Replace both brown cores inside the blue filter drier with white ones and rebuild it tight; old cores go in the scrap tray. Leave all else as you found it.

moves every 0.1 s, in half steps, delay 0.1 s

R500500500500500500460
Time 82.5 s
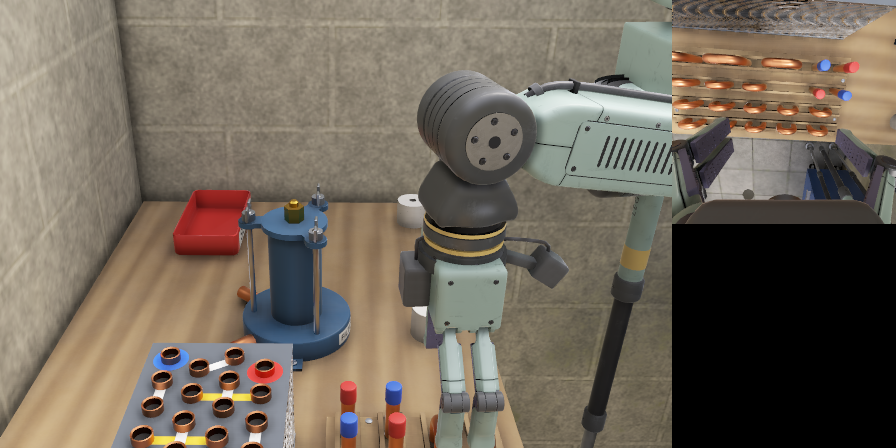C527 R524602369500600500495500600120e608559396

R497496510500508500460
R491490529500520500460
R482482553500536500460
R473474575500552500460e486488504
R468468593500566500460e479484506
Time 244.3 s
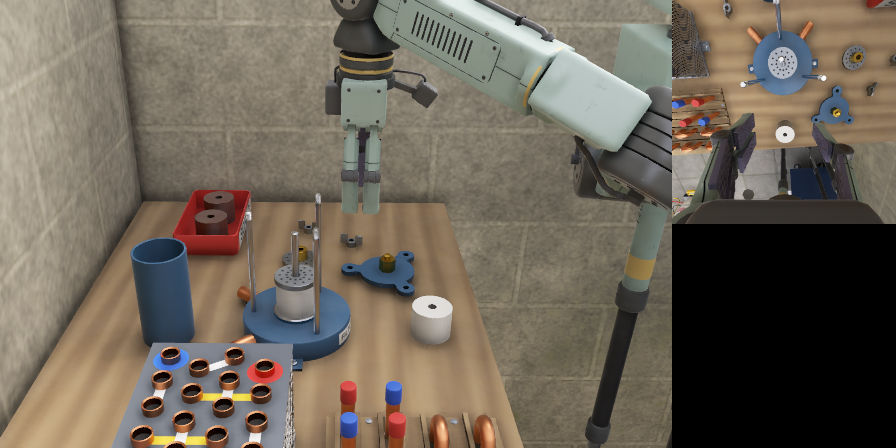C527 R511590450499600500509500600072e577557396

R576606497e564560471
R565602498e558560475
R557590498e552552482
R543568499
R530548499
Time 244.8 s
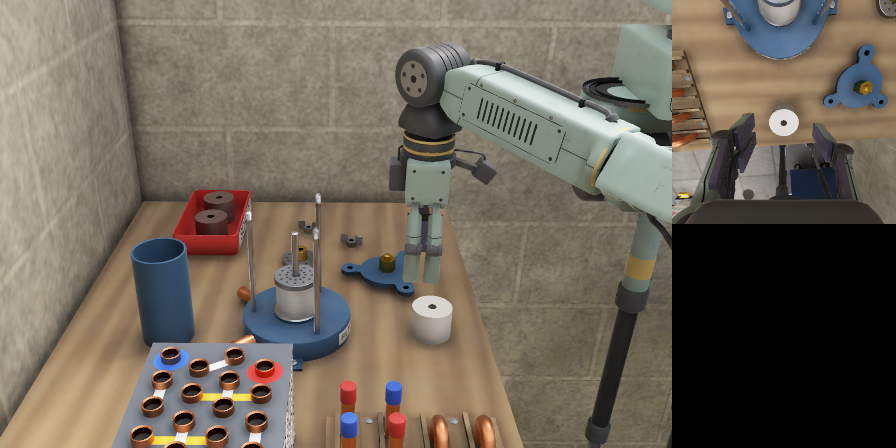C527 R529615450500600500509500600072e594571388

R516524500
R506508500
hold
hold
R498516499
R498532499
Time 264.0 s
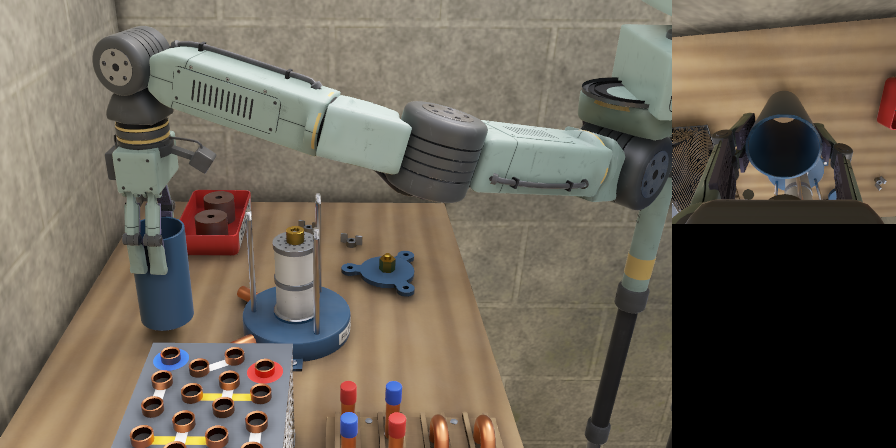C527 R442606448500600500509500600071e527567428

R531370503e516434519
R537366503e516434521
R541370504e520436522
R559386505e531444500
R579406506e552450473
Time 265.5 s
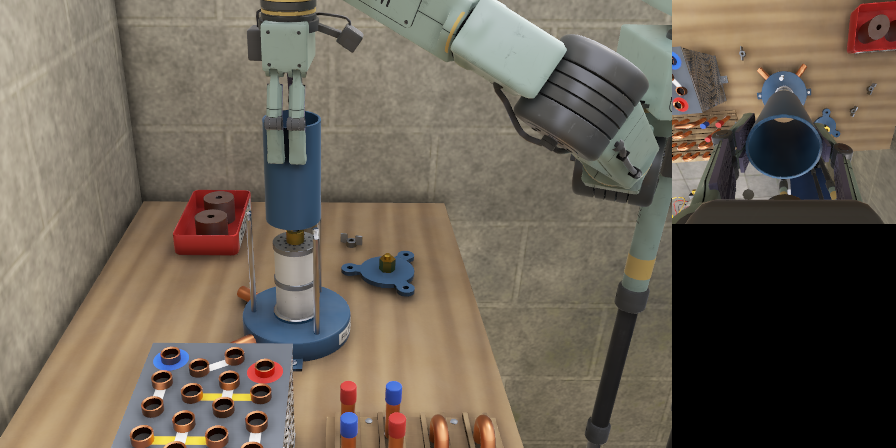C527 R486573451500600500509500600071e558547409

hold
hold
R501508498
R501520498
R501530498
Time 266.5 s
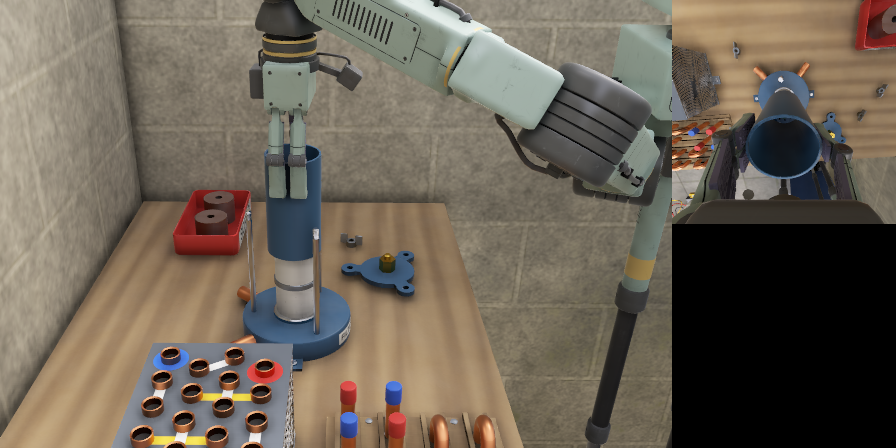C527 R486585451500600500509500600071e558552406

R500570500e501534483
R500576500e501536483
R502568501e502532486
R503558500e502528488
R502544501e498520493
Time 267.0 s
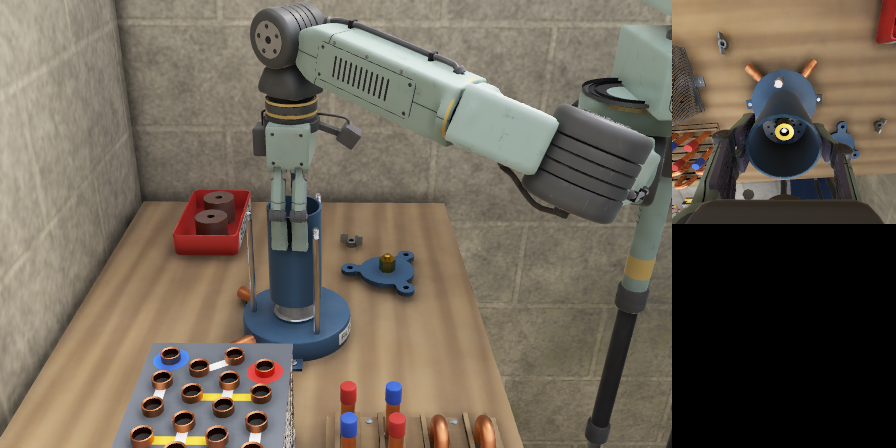C527 R486604452500600500509500600071e559560402

R500528500e500514494
R500512500e500506497
Re500502500
hold
hold
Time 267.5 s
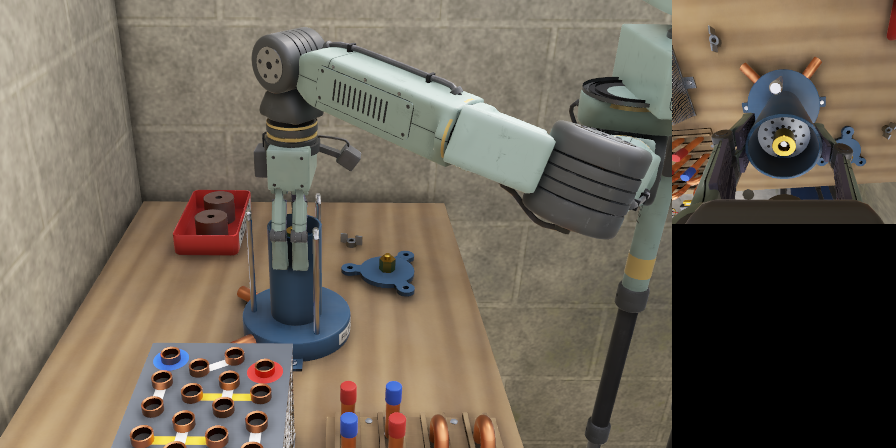C527 R486609452500600500509500600071e559564400

R500496500
hold
hold
hold
R500500500500500500514
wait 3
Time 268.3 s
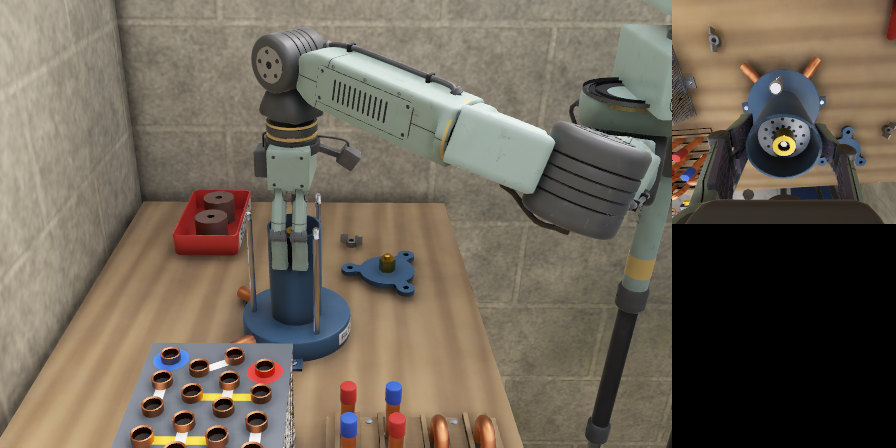C527 R486609452500600500509500600079e559564400

hold
hold
R501480498
R501456498
R500428500
R502414501e501456517
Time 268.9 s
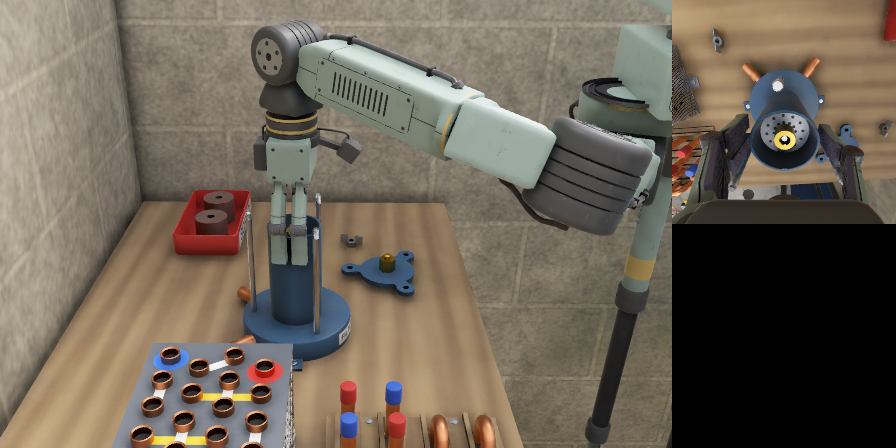C527 R486605451500600500509500600085e559562401

R508416509e502452520
R519430518500500500460
R536458538500500500460
R553482558498500499460
R570506575498500499464e513484500
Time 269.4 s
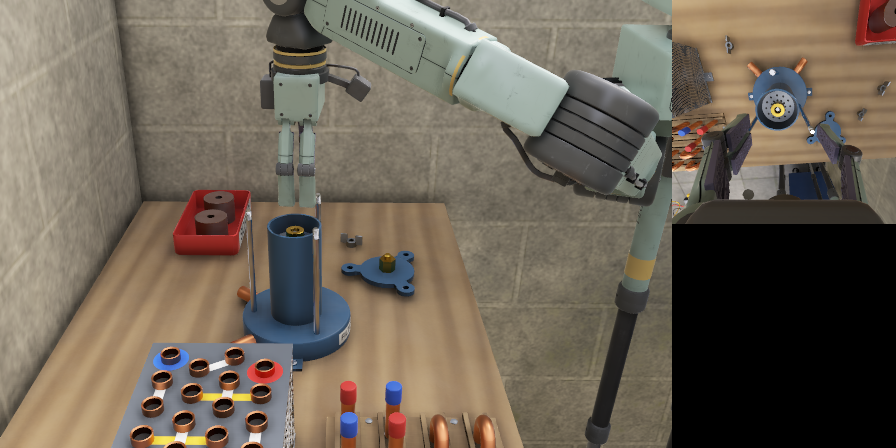C527 R490587455500600500509500600080e560553404

R581522587e513486500
R579546583e508498496
R571572574e500510494
R559592560e492520494
R551604551e477546491
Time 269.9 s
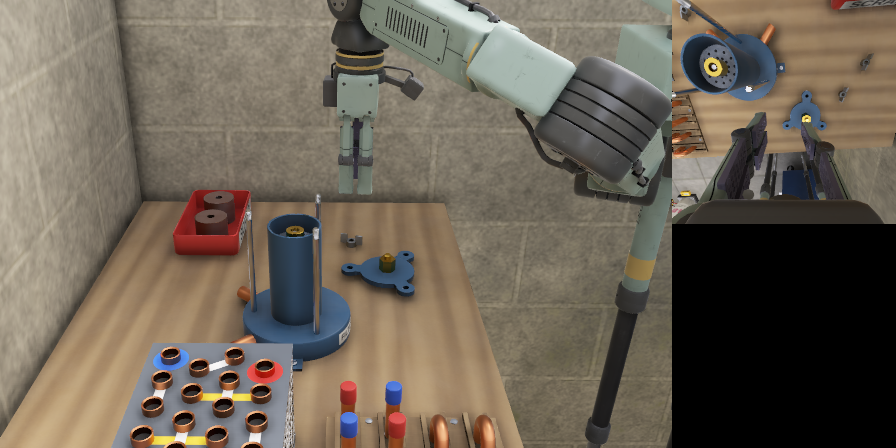C527 R509595475499600499509501600044e562551405

R543604545e464566490
R534592540503502500500
R527570530
R522548521
R511524509
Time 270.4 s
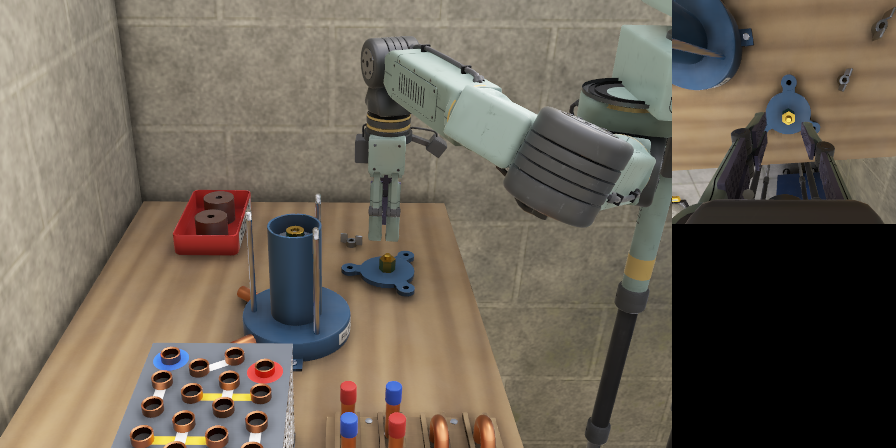C527 R519619486500600500510500600044e555562403

hold
hold
hold
R500518500
R500536500
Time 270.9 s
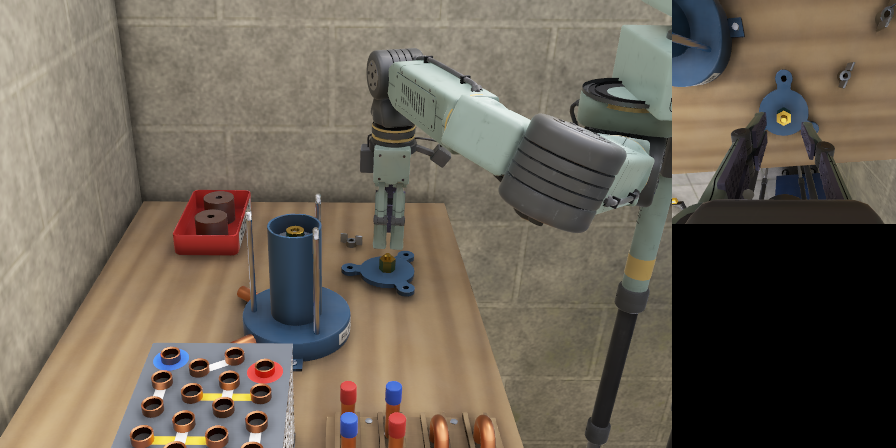C527 R520623488500600500510500600044e554564404

R500548500
R500548500e494516498
R500542500e496512499
R500530500
R500516500
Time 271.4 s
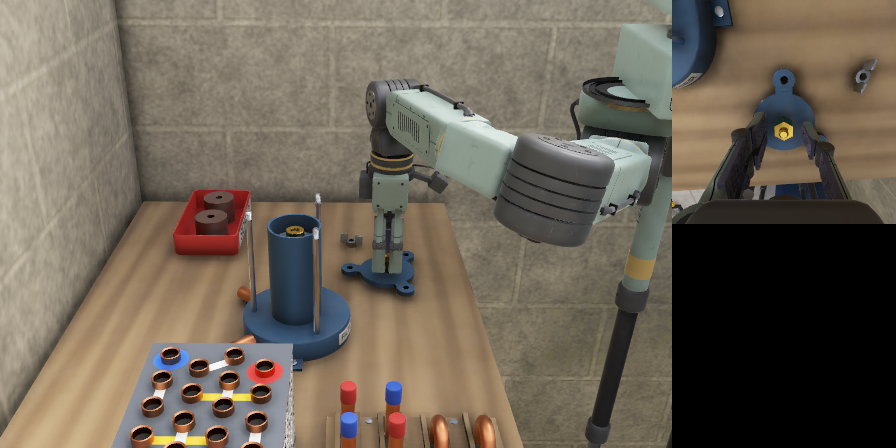C527 R520634488500600500510500600044e552568403

R500504500500498500500
hold
R500500500500500500466
R500500500
hold
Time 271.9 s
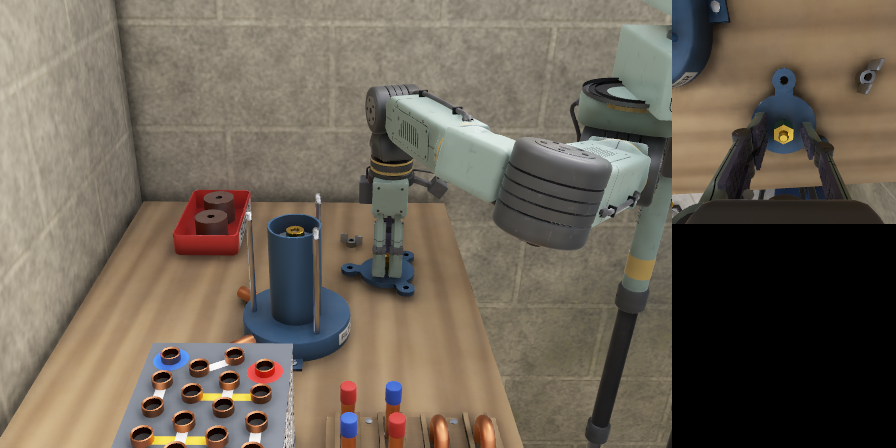C527 R520635488500600500509500600040e552569403

hold
hold
hold
hold
hold
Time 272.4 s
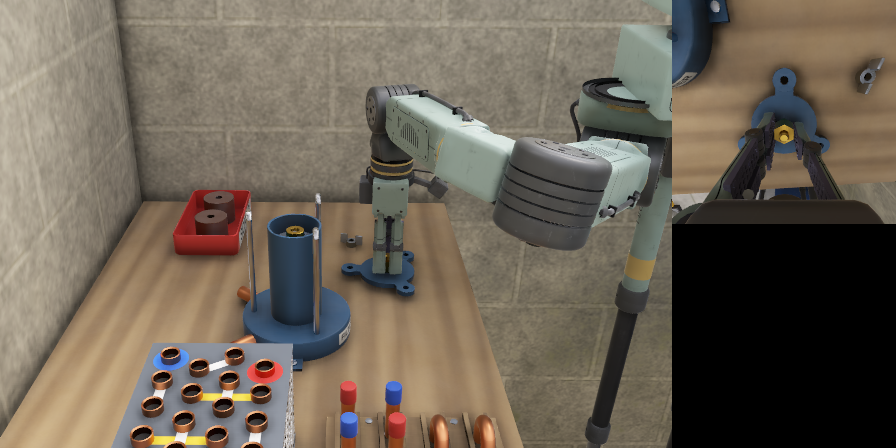C527 R520635488500600500509500600022e552569403

hold
hold
R500476500
R500450500
R497420497
R494398495e517456504
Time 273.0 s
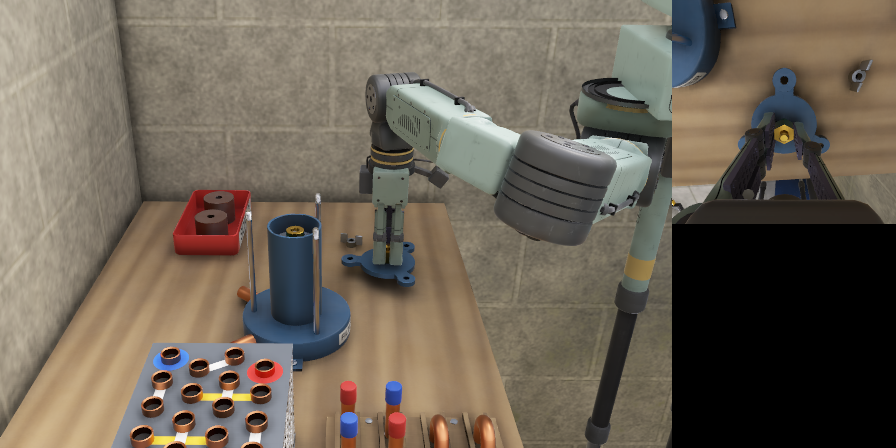C527 R520629488500600500509500600022e553567403

R489380488500498500500e520450507
R485374484e519450508
R481368482e517452511
R478370479e512454513
R466386466500498500500e512466510
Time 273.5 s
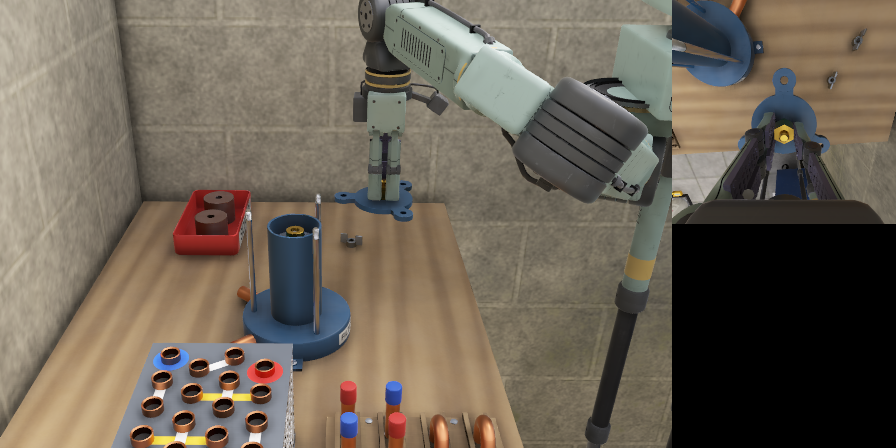C527 R517598484500600500508500600022e557556405

R451410450500496500500e510476506
R432446429500494500500
R418470414499494502500
R413490408499492502500
R413498408499492502500e491514498
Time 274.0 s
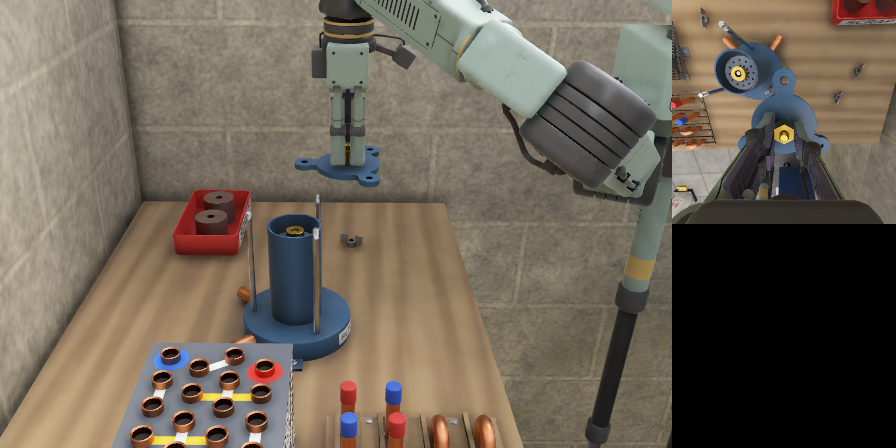C527 R501582468500600501504499600022e559552406

R427506422e493510499
R441512440499496502500e492510501
R463524463e493516496
R480532480e494518495
R494522495e502510494
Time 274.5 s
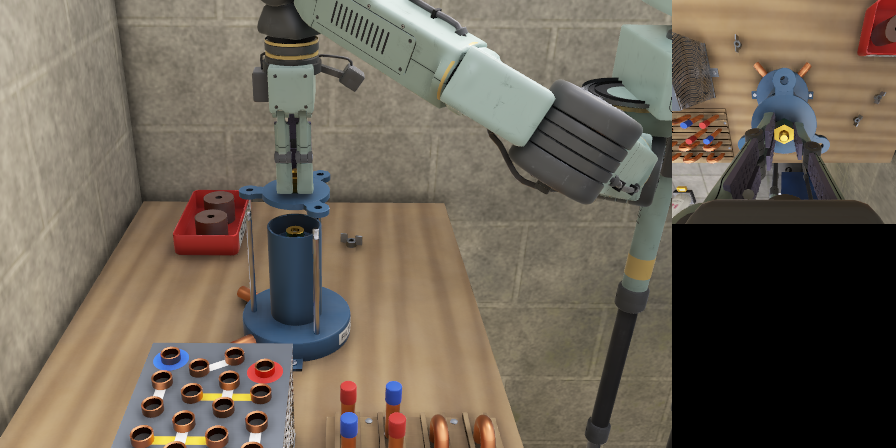C527 R486586452500600501500499600022e556556405

hold
hold
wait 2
R500500500
R501504498
R501508498
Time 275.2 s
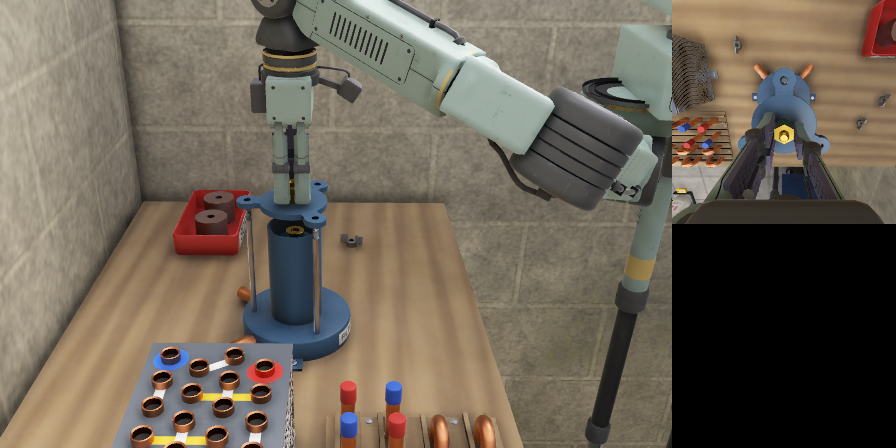C527 R486588451500600500500500600022e556558404

R501508498
R502508501
R502508501
R500510500
R500510500
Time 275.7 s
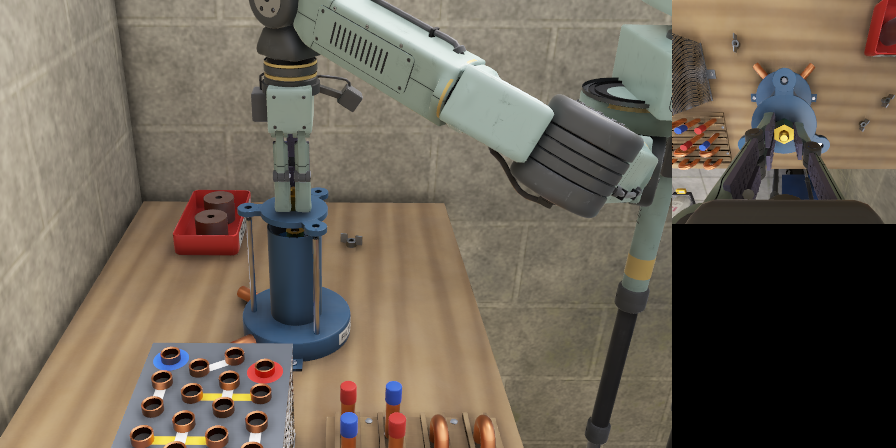C527 R486591451500600500500500600022e557559403

R500508500
R500508500
R500508500
R502508501
R502506501
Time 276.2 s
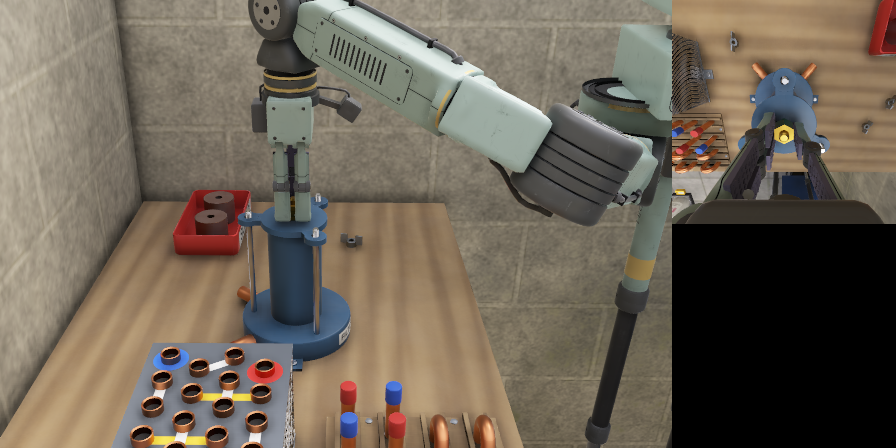C527 R486594451500600500500500600022e557561403

hold
hold
R500496500
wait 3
R500500500500500500516
hold
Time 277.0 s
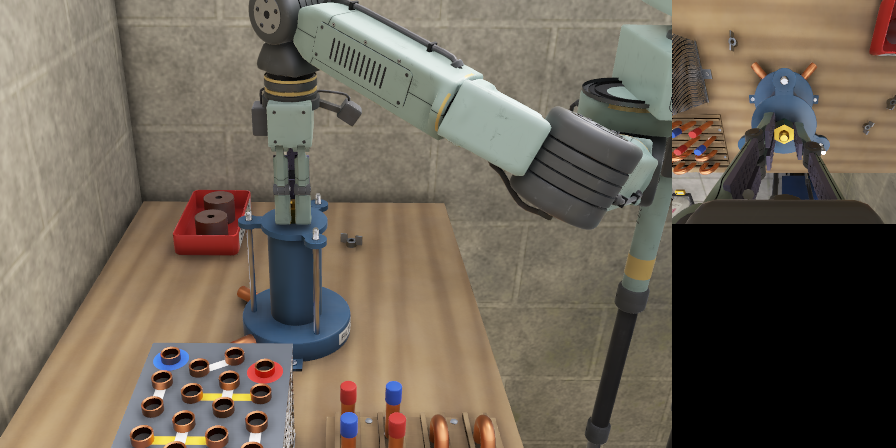C527 R486595451500600500500500600022e557562402

hold
hold
hold
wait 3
R500478500
R502456501
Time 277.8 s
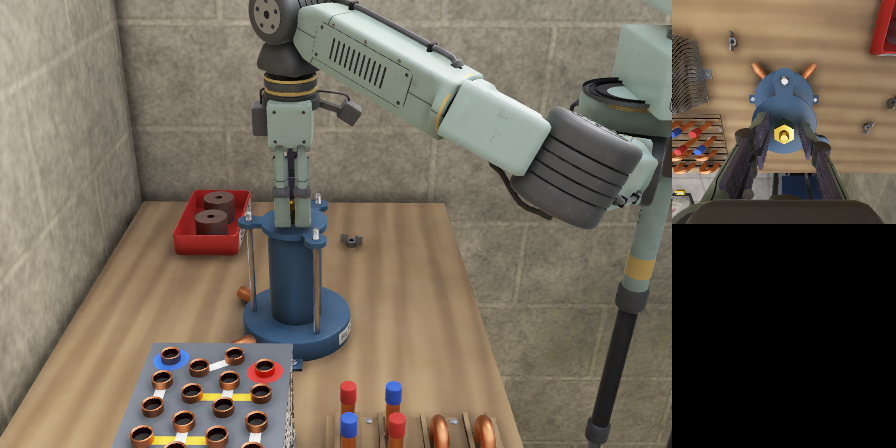C527 R486595451500600500500500600038e557562402

R502436507
R501434517500502500496e491460523
R499450541500506500500
R501478567498510499500
R501504588500512500500
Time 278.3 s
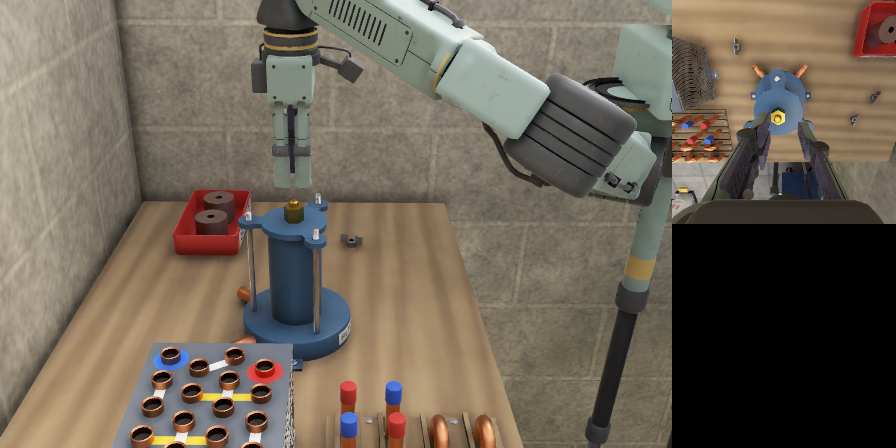C527 R486582455500600500502500600034e554555407

R502514593500514500500e462494533
R501516579500512500500e467494530
R500514555500508500500
R501512535502506501500
R502512525
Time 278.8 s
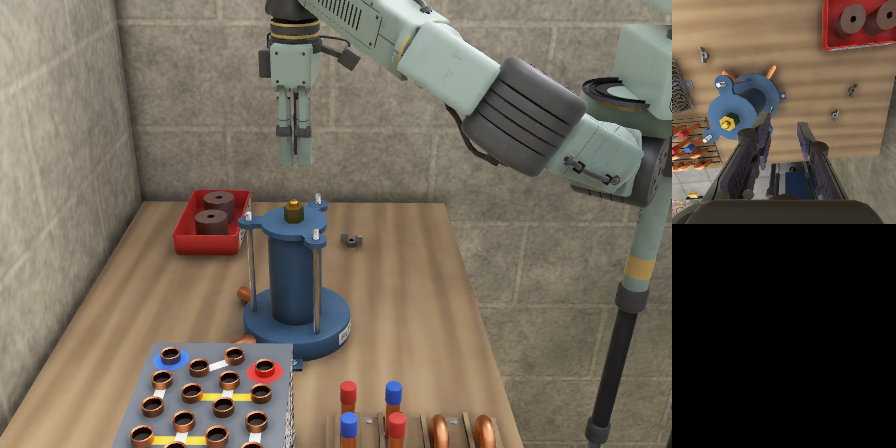C527 R486584475500600499512500599034e545553415

R501520535500506500500
R500536552500508500500
R500558574500512500500e464516527
R501576588500512500500e456524533
R502586596501514498500e449528541
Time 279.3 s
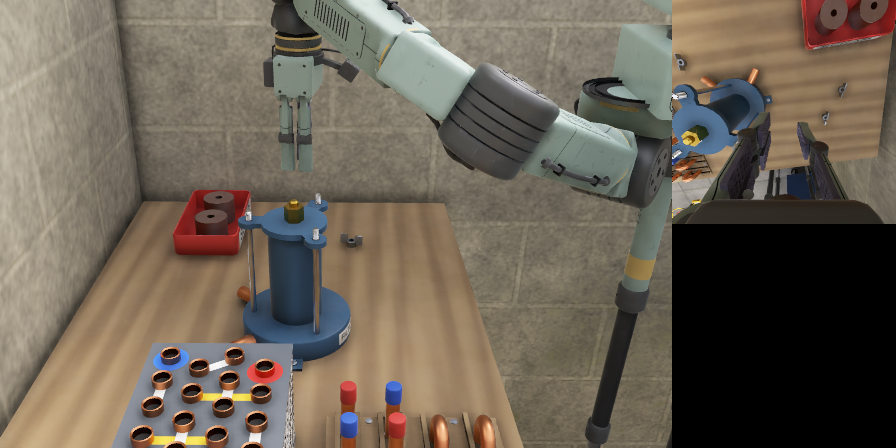C527 R487592487500600499519501598034e540556419

R501588598503514500500e448532545
R501588598502516501500e449534551
R502590599502516501500e448538558
R503584592500514500500e452536559
R502574581502512501500e459534554
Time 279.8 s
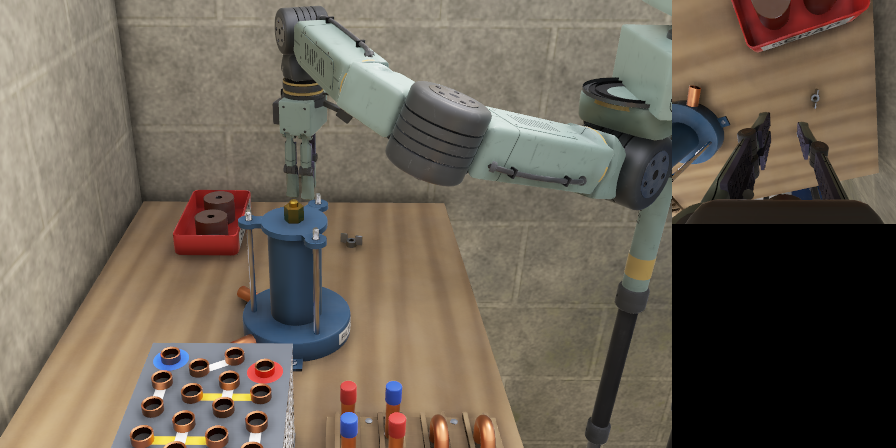C527 R487614512500600500531500595034e526564431

R502556562502508501500e471524544
R501538543502506501500
R499520523
hold
hold
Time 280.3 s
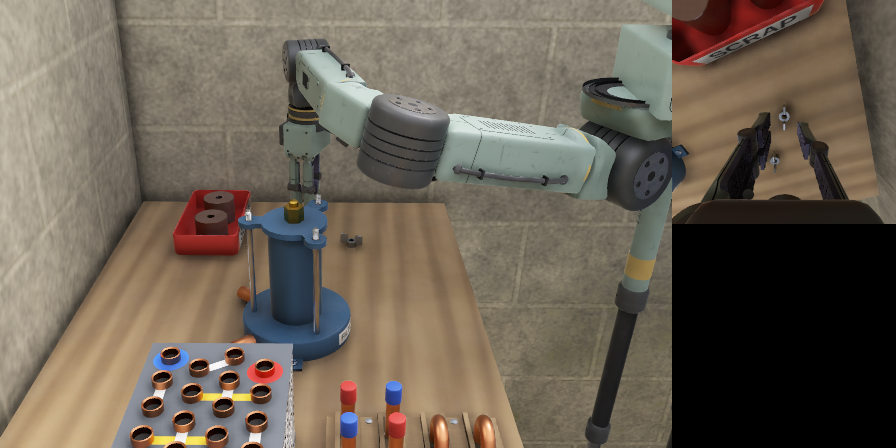C527 R488628526500600500538500592034e519570442

hold
hold
R500516500500498500500
R500532500500496500500
R500542500
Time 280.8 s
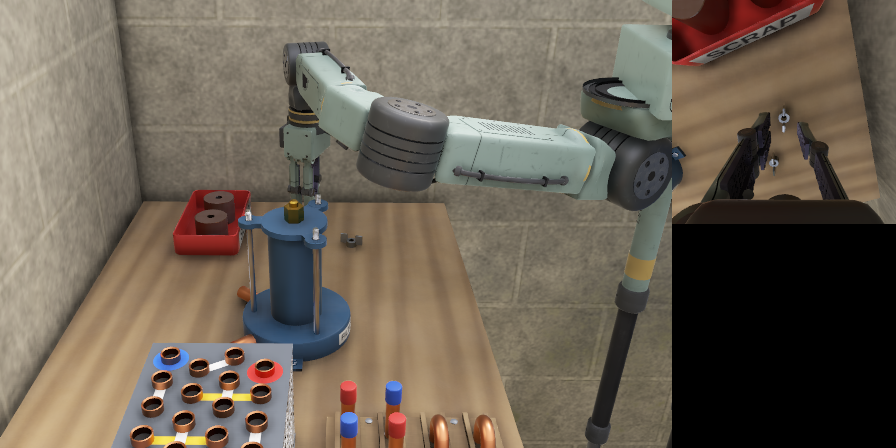C527 R488630526500600500537500593034e519570442

R500542500
R500536500
R500528500
R500516500
hold
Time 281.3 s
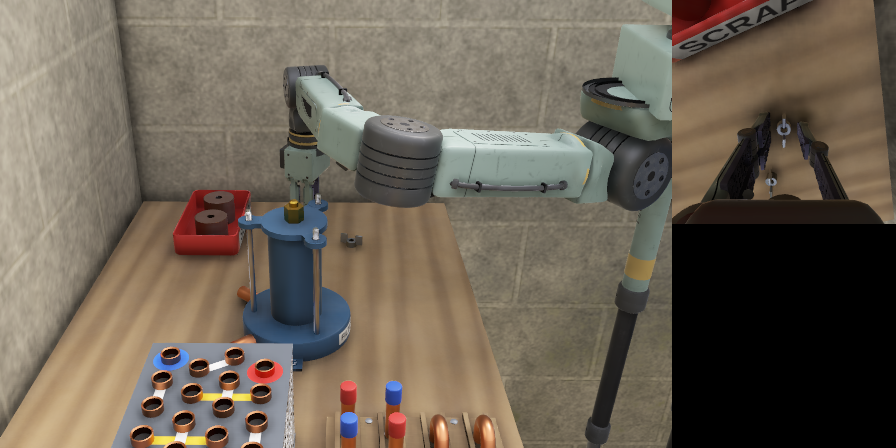C527 R487638526500600500536500593034e518575441

hold
R500498500500500500466
hold
hold
hold
hold
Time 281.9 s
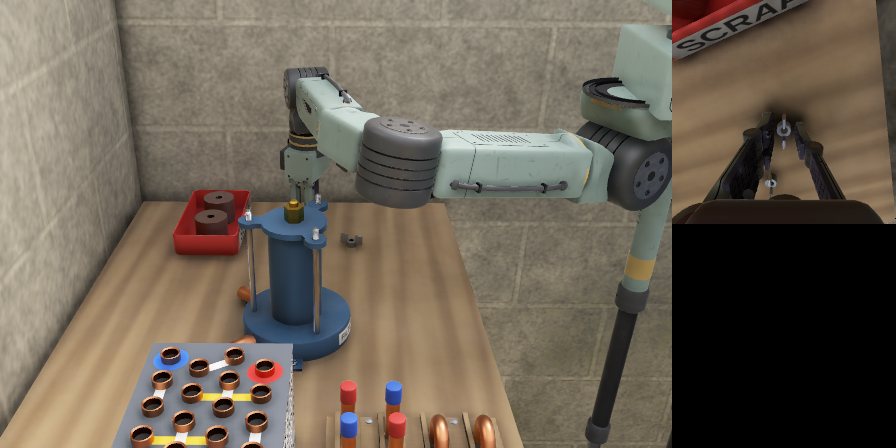C527 R487639526500600500536500593021e518576441

hold
hold
hold
hold
hold
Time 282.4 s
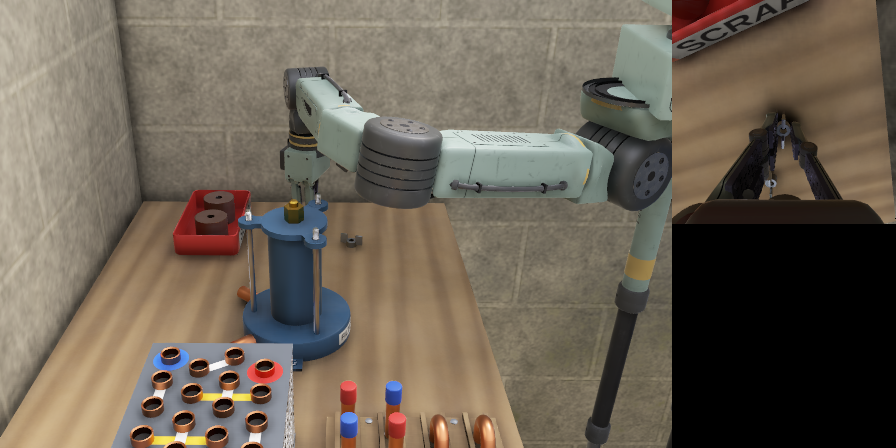C527 R487639526500600500536500593015e518576441

R501478498500498500500e504482498
R501454493500494500500e507470498
R501430474500480500500e518460479
R503420453500462500500e528456464
R507416427500444500500e542452444
R510416408500430497500e556448434
